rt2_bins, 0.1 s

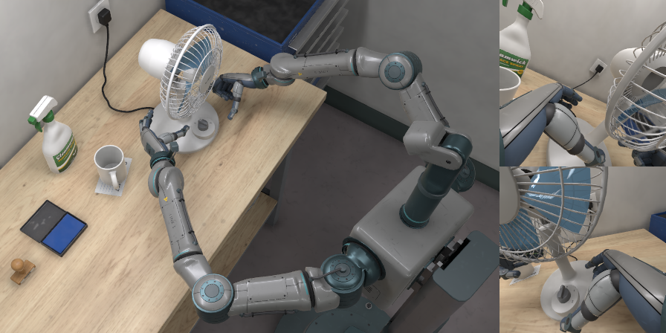R 696 13 89, -5 79 -61, 100 6 -1, 65, tips 15 -10 122, 16 103 119, 6 36 86, -9 32 79, -18 32 70. L 721 176 129, 34 -90 -27, -94 -35 0, 93, tips 15 8 122, 21 -102 119, 4 -103 123, -12 -104 120, -28 -100 99. Camera -88 747 1517, 34 -39 -85, -70 -72 5

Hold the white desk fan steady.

0 128 128 127 128 128 128 89 127 132 128 127 125 128 128 128 128 128 128 128 128 128 128 130 122 124 123 126 128 18 128 125 128 128 144 131 128 132 128 128 131 128 128 130 130
